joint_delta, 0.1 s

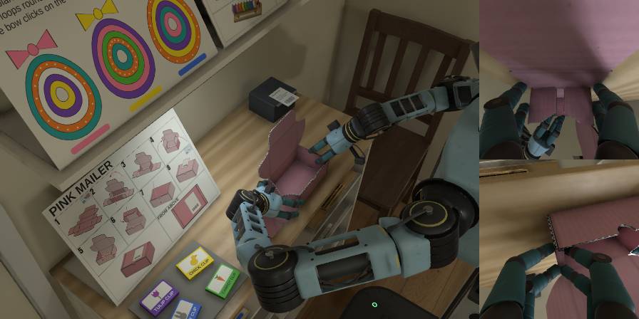R joints 33 44 -60 128 -158 77 166, 447 -92 58, 56 19 -80, 3 97 25, 6, tips 18 -12 130, 19 9 129, -19 9 127, -19 -5 128. L joints 73 52 -104 94 -44 39 6, 453 88 28, -1 -78 -63, 100 -1 0, 98, tips 18 58 133, 19 -56 133, -19 -56 133, -19 61 132. Torso joints 703. Base. Camera 46 809 1066, 41 -54 -73, -80 -60 -1

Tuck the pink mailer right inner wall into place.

R495502500496503495499494t501504499i500495498m500495501r500499500 L501500501500500501500485t499497501i503504501m500503501r503492502 T499 B500500500
